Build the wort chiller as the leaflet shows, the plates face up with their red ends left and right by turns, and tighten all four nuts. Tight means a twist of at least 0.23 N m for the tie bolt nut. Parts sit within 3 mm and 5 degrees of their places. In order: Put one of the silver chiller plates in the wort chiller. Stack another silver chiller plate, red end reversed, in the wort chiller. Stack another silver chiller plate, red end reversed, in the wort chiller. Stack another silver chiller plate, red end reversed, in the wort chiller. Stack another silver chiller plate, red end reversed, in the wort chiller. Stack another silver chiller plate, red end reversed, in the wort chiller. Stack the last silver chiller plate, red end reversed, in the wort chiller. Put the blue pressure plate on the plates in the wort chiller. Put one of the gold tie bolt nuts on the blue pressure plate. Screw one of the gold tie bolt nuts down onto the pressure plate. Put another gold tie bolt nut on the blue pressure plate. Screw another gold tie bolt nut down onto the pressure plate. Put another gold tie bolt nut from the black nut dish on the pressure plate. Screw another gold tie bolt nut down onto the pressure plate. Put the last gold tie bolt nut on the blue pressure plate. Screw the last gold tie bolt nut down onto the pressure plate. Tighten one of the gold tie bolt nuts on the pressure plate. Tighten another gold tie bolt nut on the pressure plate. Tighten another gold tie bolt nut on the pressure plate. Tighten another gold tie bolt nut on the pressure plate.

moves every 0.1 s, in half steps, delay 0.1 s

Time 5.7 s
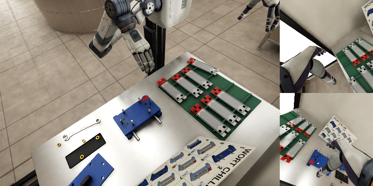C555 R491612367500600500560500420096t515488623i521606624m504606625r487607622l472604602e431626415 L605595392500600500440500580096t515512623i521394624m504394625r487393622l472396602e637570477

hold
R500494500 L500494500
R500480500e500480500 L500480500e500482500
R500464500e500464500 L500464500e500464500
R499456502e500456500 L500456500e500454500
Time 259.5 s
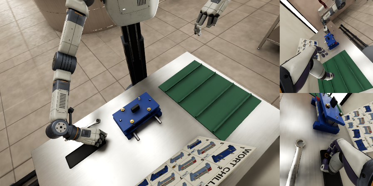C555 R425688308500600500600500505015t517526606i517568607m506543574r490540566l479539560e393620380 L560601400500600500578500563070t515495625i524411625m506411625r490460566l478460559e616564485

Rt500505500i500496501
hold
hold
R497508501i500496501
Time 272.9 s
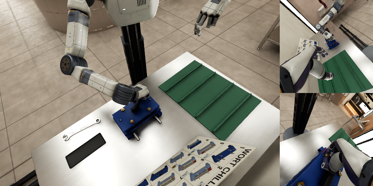C555 R481667352500600500554500584007t517532606i518562608m507544574r490540566l478540559e406621376 L560601400500600500578500563070t515495625i524411625m506411625r490460566l478460559e616564485

R499500497500572500500t501500499i501497499
R498500499500602500500t501507496i502491495m500500498r500501498l501500498
R496500499498612499500t502513493i503485491m500500497r500500497
R496500499498614499500i502486492m500500497l501500497
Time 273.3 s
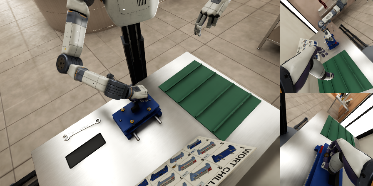C555 R481667352499600500589501545006t517532606i519561608m507544572r490540564l479540558e397624382 L560601400500600500578500563070t515495625i524411625m506411625r490460566l478460559e616564485

R496500501501612498500i500485492m500500497r500500497e449528566
R496500501499614497500t502511495m500500497r500500497l501500498
R496500501498614499500t501510496i498487494m500500497r500500497l500500498
R499500504500614500500t502509496i493490494m500500497r500500497l500500498e525560571
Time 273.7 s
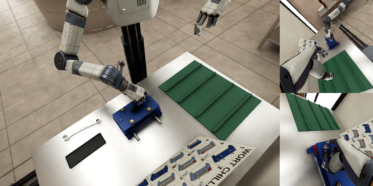C555 R480667352500600501595501469003t517533606i528559608m507544568r491540561l479540555e386629395 L560601400500600500578500563070t515495625i524411625m506411625r490460566l478460559e616564485

R498500499500616500500t503508496i495490494m500500497l500500498
R496500499498592499500t502506497i501491495m500500497r500501498l500501498
R498500499498548499500t501505497i501492496m500500497l500501498
R499500497i500493496m500501498r499501498
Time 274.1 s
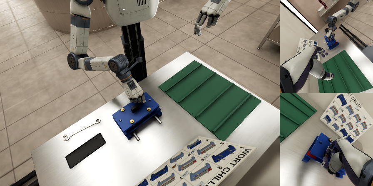C555 R480667352501600500553500415005t519533606i519560608m507544565r491540558l479540553e394641408 L560601400500600500578500563070t515495625i524411625m506411625r490460566l478460559e616564485

R499500497499502502500t500504498r499501499l500501499
Rt499504498i501494497l500501499
Rr500502499
R498500499500498500500t499503499i501496498r500501499
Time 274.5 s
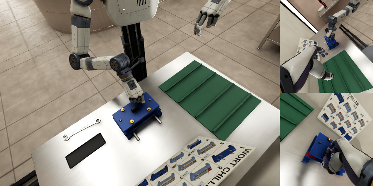C555 R480667352500600500551500414005t520532606i518560608m507545563r490541557l478542551e396642409 L560601400500600500578500563070t515495625i524411625m506411625r490460566l478460559e616564485

R498502499500494500500t500501499i500499499r500499500
R499502497500482500500t500499500i500501500
R501502498502446501500t500496501i499503500
R503502499502410501500t500494502i500505500
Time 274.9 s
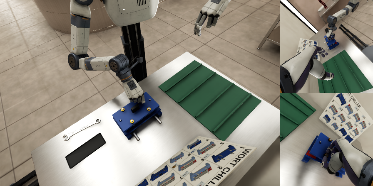C555 R480667352500600500559500419007t520532606i518561608m507545563r490541556l478542551e395641408 L560601400500600500578500563070t515495625i524411625m506411625r490460566l478460559e616564485

R501502498500392500500t498494500i499506500m500499505r500499502l500500503
R501500498501388498500t498498499i500503499m500498507r500499506l500499504e472438432
R502498501501388498500m500498507r500500505l501497504
R504496501501386498500m499500506r500500503l501498504
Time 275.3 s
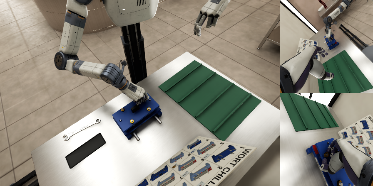C555 R480667352499600500598501479014t518526607i517567608m507543569r490540561l478541554e386630396 L559601400500600500578500563070t515495625i524411625m506411625r490460566l478460559e616564485

R504498501503386499500t499501500r500500502l501499504e549474438
R504498501503386499500m500501503r500500502l500500503
R505500504503386499500r500500502
R504498501503394499500r500500502l500500501
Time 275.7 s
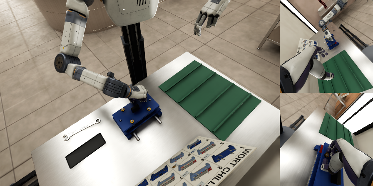C555 R480667352499600499584501555014t517527606i518567607m506543574r490540564l479539559e394624383 L560601400500600500578500563070t515495625i524411625m506411625r490460566l478460559e616564485

R502498501503430499500r500500502
hold
R499500502500494500500
hold
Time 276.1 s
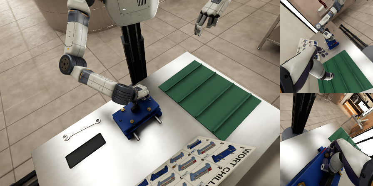C555 R481667352500600500555500583013t517527606i518567607m506544574r490540566l479539559e405620376 L560602400500600500578500563070t515495625i524411625m506411625r490460566l478460559e616564485

hold
Rt500505500i500496501
R502500501500502500500
R500500500500506500500i500495500
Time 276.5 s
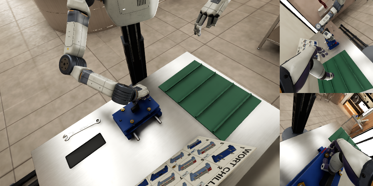C555 R481667352500600500555500583010t517530607i518565608m506544574r490540566l479539559e405620376 L560601400500600500578500563070t515495625i524411625m506411625r490460566l478460559e616564485

R498500499500516500500i500495500
R498500499500552500500t500501500
R498500499500588500500t501500499i501497498
R496500499500608500500t501507495i502491494m500500497r500501498l500500498
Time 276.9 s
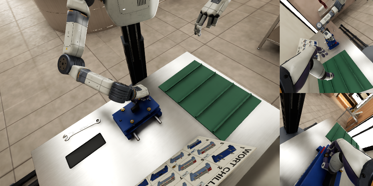C555 R481667352500600500574500568006t517532607i518561609m506544574r490540566l479539559e402622378 L560602400500600500578500563070t515495625i524411625m506411625r490460566l478460559e616564485

R497500497500612500500t502513493i503486491r500500497l501500497
R496500499500610500500t502511495i503487493m500500497r500500497
R496498499499610497500t501511496i502487494m500500497r500500497l501501497
R498498499499612497500t501509496i501488494m500500497r500500497
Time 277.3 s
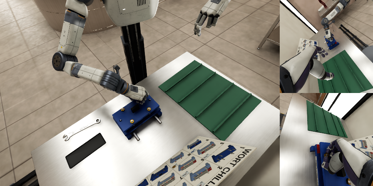C555 R480667352499600501600501497004t518533605i520560608m507544571r490540563l479539557e388626389 L560601400500600500578500563070t515495625i524411625m506411625r490460566l478460559e616564485

R497498501498612499500t501508497i501489495m500500497r500500497l500500498e508554566
R498498499498612499500t501507497i502490495m500500497r500500497l500500498
R498498499498606499500t501506498i502492496m500500497l500500498
R498498499498570499500t501505498i501493496m500500497r500501498l500501498
